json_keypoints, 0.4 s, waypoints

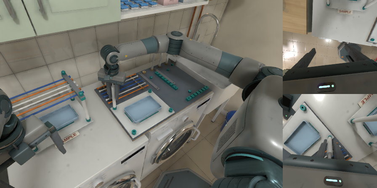R 662 1 124, -1 0 -100, 92 38 -1, 27. L 532 435 265, 0 0 -100, 0 -100 0, 128. Base. Camera 232 421 736, 37 -61 -70, -81 -58 7
{"right": {"points": [662.6, 0.3, 243.8, 640.0, -8.4, 123.9, 683.6, 9.7, 123.6]}, "left": {"points": [532.5, 435.4, 384.5, 532.4, 361.2, 264.7, 532.2, 509.2, 264.4]}, "base": [0.0, 0.0, 0.000]}

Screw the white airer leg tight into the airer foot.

{"right": {"points": [662.7, 0.6, 244.0, 659.6, -23.0, 124.1, 664.0, 24.0, 124.0]}, "left": {"points": [532.6, 434.5, 384.7, 532.6, 360.4, 264.8, 532.4, 508.4, 264.6]}, "base": [-0.1, -0.1, 0.000]}
